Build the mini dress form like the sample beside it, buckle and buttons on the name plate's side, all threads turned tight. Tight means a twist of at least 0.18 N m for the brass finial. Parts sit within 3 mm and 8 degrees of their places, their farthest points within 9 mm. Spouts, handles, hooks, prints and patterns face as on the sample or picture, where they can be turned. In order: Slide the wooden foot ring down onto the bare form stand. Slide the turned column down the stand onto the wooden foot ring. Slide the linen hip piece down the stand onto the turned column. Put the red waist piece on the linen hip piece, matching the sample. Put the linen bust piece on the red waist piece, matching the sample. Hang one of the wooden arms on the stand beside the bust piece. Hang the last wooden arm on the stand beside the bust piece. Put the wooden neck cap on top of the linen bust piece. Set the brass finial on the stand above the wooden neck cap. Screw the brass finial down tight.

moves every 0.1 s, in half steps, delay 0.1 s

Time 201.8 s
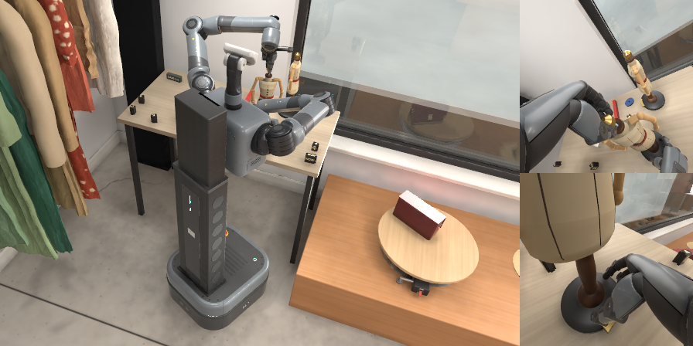C543 R538852711474584548593508537042t517506624i527586625m506544574r487540566e587761639 L534768719499600503500503400019t517474624i525439625m506438625r487458557e451729719

Rt500507500i500492500m500500497r500500497 L501512502
R498516501t500506500m500500497r500500497 L500500504
Ri500494500m500500497r500500497 L501500504
Rm500500497r500500497 L501502504
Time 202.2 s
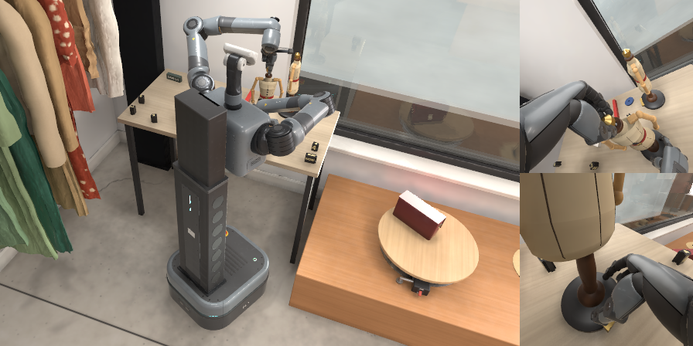C543 R538852711474584549593507537041t518507624i527584625m506544570r487540562e587761639 L534769719498600503500503400019t517474624i525439625m506438625r487458557e451730719

Rm500500497r500501498 Lt502485496m500507497r500499499
hold
Rm500500498r500501499
Rt500504500i500497500r500501499 L501500504
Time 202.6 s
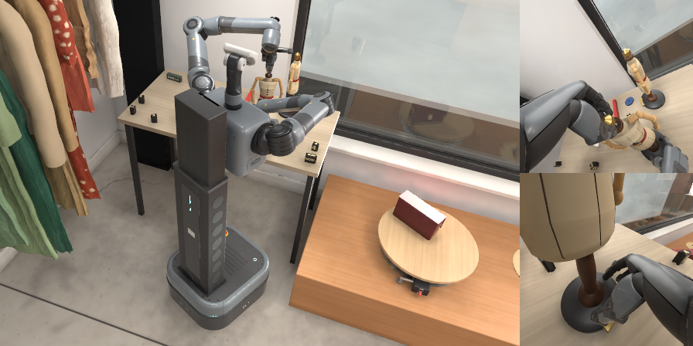C543 R538852711474584549593507537041t518507624i527584625m506544566r487541559e587761639 L534769719498600503500503400019t517474624i525439625m506439624r486457556e451730719

Rt499503500i500498500m500500501r500501501 L501496504
Rt499502500i500499500m500500502r500500502 L501490504
Rt499501500m500500503r500499503 L501492502
Ri500500501m500500503r500499503
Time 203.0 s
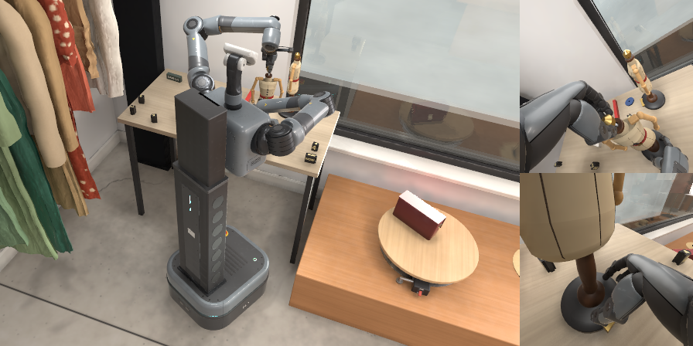C543 R538852711474584549593507537041t518506624i527584625m506544567r487542560e587761639 L534767719498600503500503400019t517474624i525439625m506439624r486457556e451729719

Ri500501500m500500504r500499503
Rr500500503
Rt499500500m500500502
Rm500500502r500500502
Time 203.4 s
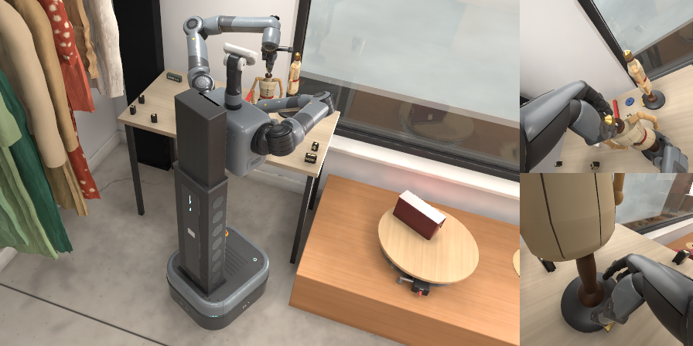C543 R538852711474584549593507537041t518506624i527584625m506544571r487541564e587761639 L534767719498600503500503400019t517474624i525439625m506439624r486457556e451729719

L502502506
L503502507
L503502507
Rm500500501
Rr500500501
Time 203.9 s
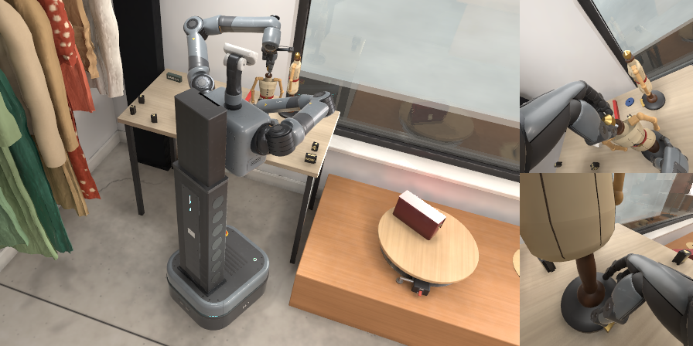C543 R538852711474584549593507537041t518506623i527584625m506544573r487541565e587761639 L535767720498600503500503400019t517474624i525439625m506439624r486457556e451729719

hold
L500504504
L500508504499500498500
L499510503
L501512502
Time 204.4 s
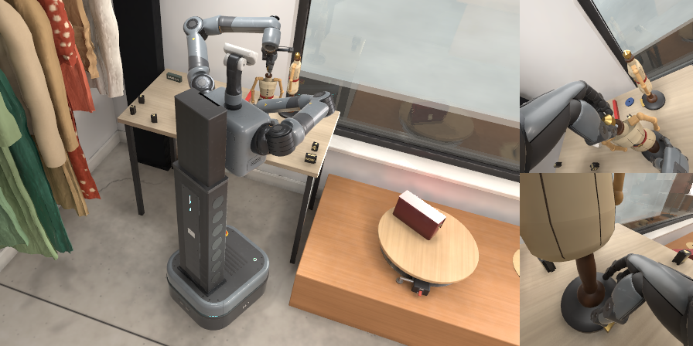C543 R538852711474584549593507537041t518506623i527584625m506544574r487541566e587761639 L534768720499600503500503400019t517474624i525439625m506439624r486457556e451730719

L501512504
L501514504
L500514504
L500512504
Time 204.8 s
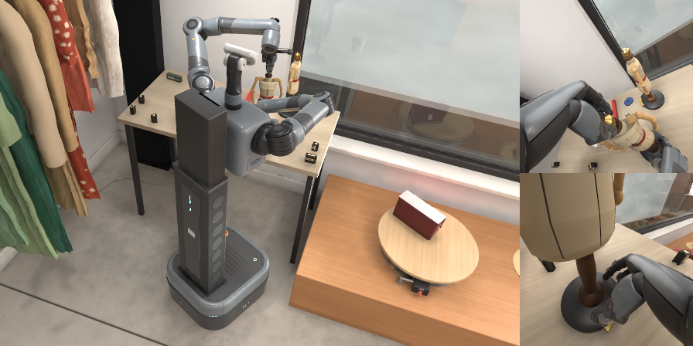C543 R538852711474584549593507537041t518506623i527584625m506544574r487541566e587761639 L534771720499600503500503400019t517474624i525439625m506439624r486457556e451730719

L501502504
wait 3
Lt500485496
hold
hold
L501502502500514500500t501486496i500507498
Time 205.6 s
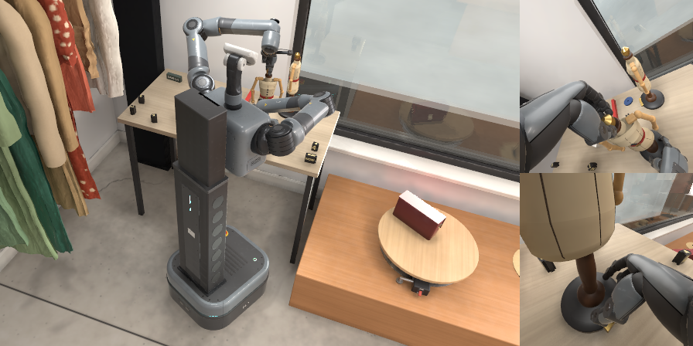C543 R538852711474584549593507537041t518506623i527584625m506544574r487541566e587761639 L534771720499600503500503400019t517474624i525439625m506439624r486457556e451731719

L501502502499534498500t500490498i500505499m500504498
L499502503499558498500t500491498
R498514501 L499502503500580500500
L500502500500592500500m500505498
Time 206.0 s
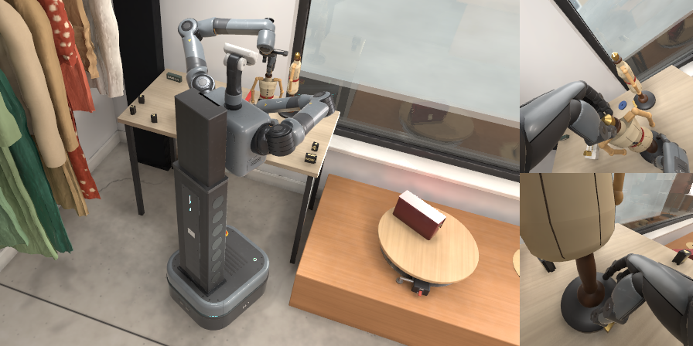C543 R538852711474584549593507537041t518506623i527584625m506544574r487541566e587761639 L534771720500600503475503403019t517474624i525439625m506438624r486457556e443733718

R498516501 L500502500497594499500t501489498
L499500503499584498500t501488498i500507498m500506498
L499500503499570498500t501488497
L501500504499546498500
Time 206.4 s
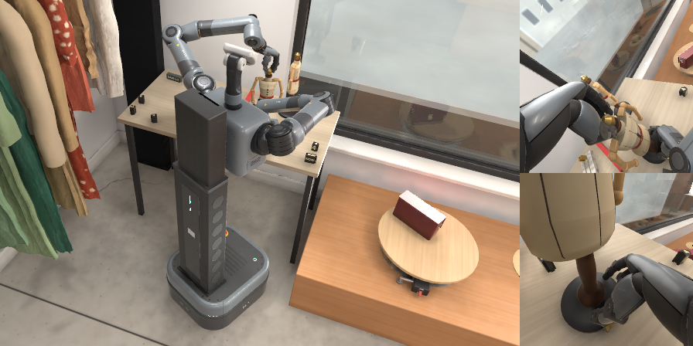C543 R538852711474584549593507536041t518506623i527584625m506544574r487541566e587761639 L534771719502600503421504439019t517474624i525439625m506438624r486457556e427738713

Lm500507497
hold
L501500504498500501500
hold
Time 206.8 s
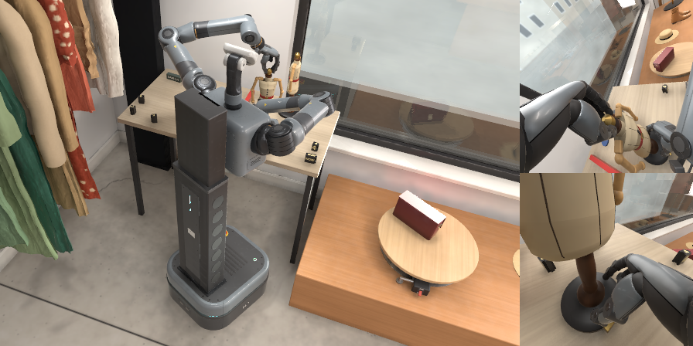C543 R538852711475584549593507536041t518506624i527584625m506544574r487541566e587761639 L534771719503600503410504456019t517474624i525439625m506438624r486457556e424739711

Lt500489497
L501500502500496500500t500495499i500503499m500503499
L501498502500490500500t500500501i500499500m500499500
L499498503500490500500t500501500
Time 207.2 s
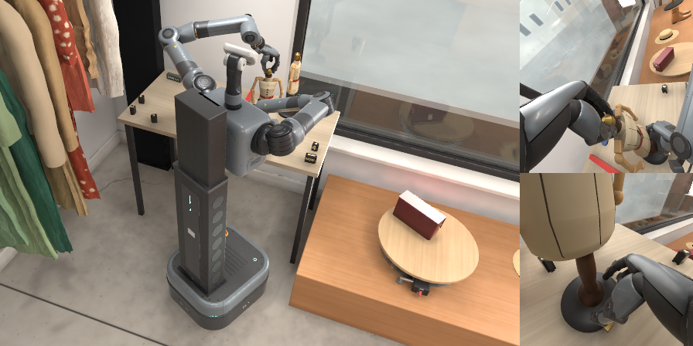C543 R538852711475584549593507536041t518506624i527584625m506544574r487541566e587761639 L534771719503600503411504455019t517474624i525439625m506438624r486457556e424739711

L499500503500492500500t500501500i500498500m500499500
L501502504498476501500t500502500i500498500m500498500
L501502504499450503500t500503500i500497500m500497500e530484512
L501502504497422503500t500505499i501490499m500492499r500502504
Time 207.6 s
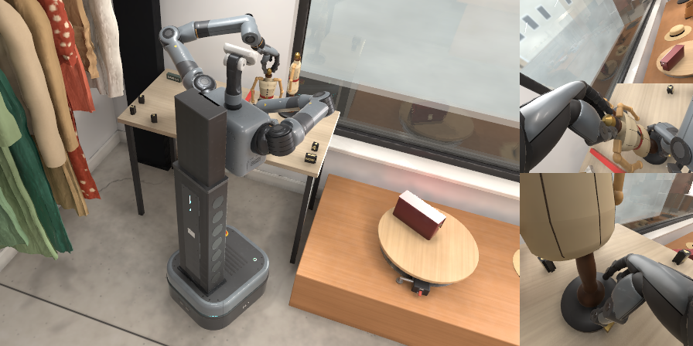C543 R538852711475584549593507536041t518506624i527584625m506544574r487541566e587761639 L534771719503600502416504445024t517476624i525436625m506435625r486457556e426739712

L504502505497402503500t500503499i501492499r500501505
L505502507497390503500t500500499m500496500r500500506
L503500507497386503500t500499500i500499500r500501506e609468523
L502502506496388501500r500501505e602456505
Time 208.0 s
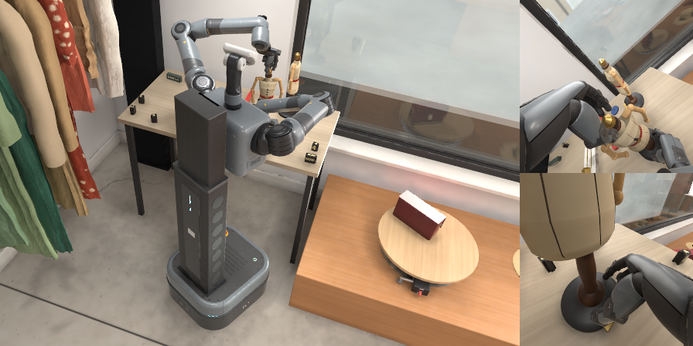C543 R538852711475584549593507536041t518506624i527584625m506544574r487541566e587761639 L534771719501600500470500405035t517480623i526428624m506428624r487458561e441734718

L500502504496388501500e589444486
L497502503496388500500r500500502e577436471
L498500505496388500500e564442465
L498500505497388499500e555450465
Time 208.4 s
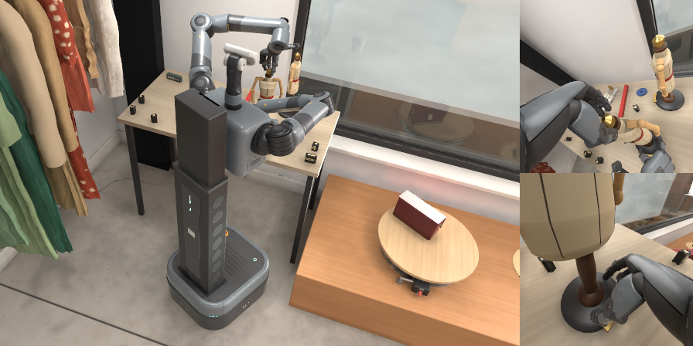C543 R538852711475584549593507536041t518506624i527584625m506544574r487541566e587761639 L534771719503600497551496414035t517479623i526428625m506428625r487459566e460722716

L498500505497390497500e544462469
L497500503498390494500e531478480
L497502503500388494500
L499504503500388496500e507508506
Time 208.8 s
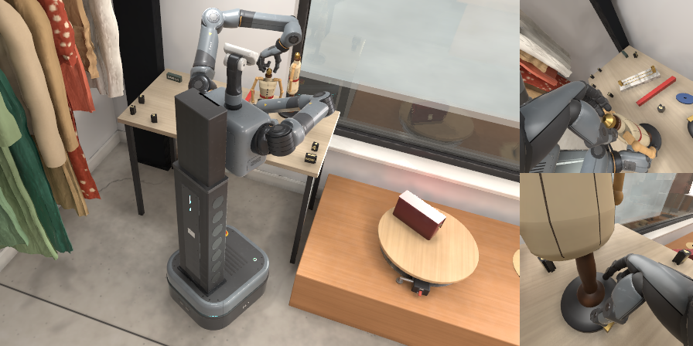C543 R538852711475583549593507536041t518506624i527584625m506544574r487541566e587761639 L534771720508600499598492481035t517479623i526428625m506428625r487459567e470714710

L498504501499390496500
L499502498500390496500
L500502500502390495500e464506507
L500504500503390497500
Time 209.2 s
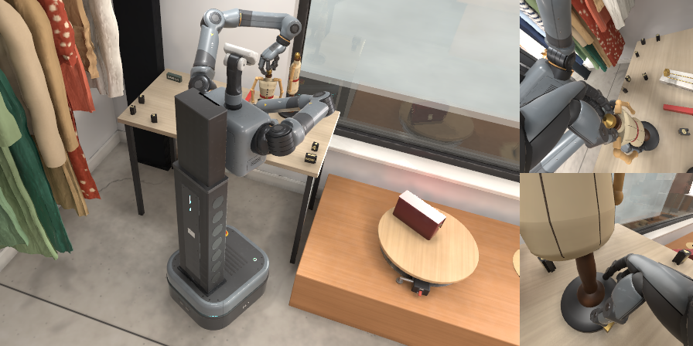C543 R538852711475584549593507536041t518506624i527584625m506544574r487541566e587761639 L533771719509599507579488560035t517479623i526428625m506428625r487459567e469716712

L501502497503388497500e441518513
L504502499503388497500
L503504501504390499500e428530512
L504502500504390500500
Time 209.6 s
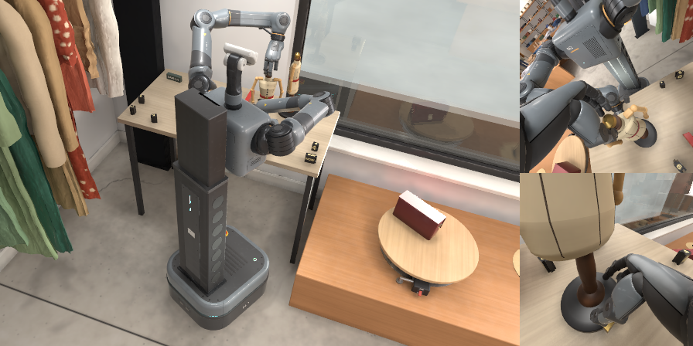C543 R538852711475584549593507536041t518506624i527584625m506544574r487541566e587761639 L534771719501599515507485599035t517479623i526428625m506428625r487459567e457719713

L504502500504390500500e430522496
L506502500504390500500
L505502502503388501500
L506502504503400501500e458512490
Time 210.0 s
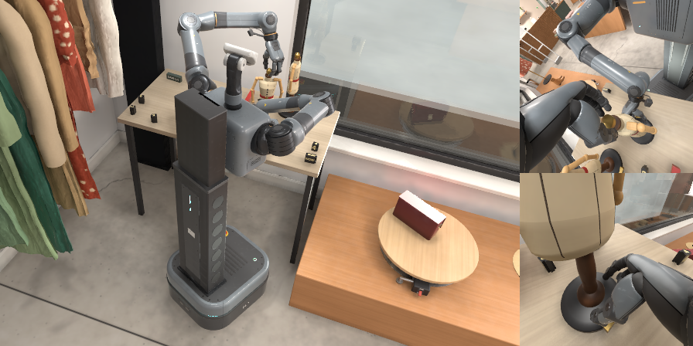C543 R538852711475584549593507536041t518506624i527584625m506544574r487541566e587761639 L534771718487598514432481571035t517479623i526428625m506428625r487459567e443723713

L506502504501420502500
L504502505501448502500
L501500504501476502500
hold
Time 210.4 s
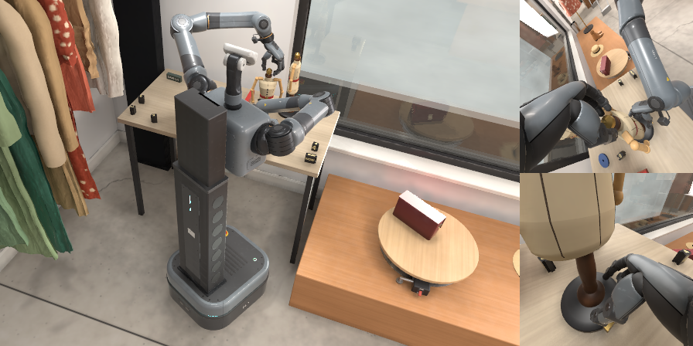C543 R538852711475584549593507536041t518506624i527584625m506544574r487541566e587761639 L535771718480598505404480520035t517479623i526428625m506428625r487459567e436724711

L501502504
hold
Lt500496500i500505500m500505500
hold
Lt500496500i500505500m500505500
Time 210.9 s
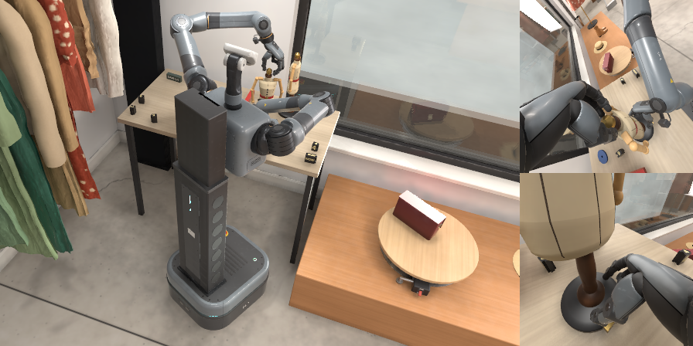C543 R538852711475584549593507536041t518506624i527584625m506544574r487541566e587761639 L535771718480598505404479518030t517477623i526430625m506431625r487459567e436724711

Lt500496500i500505500m500505500
Lt500501500i500505500m500505500
Lt500502500i500505500m500505500
Li500505500m500501500
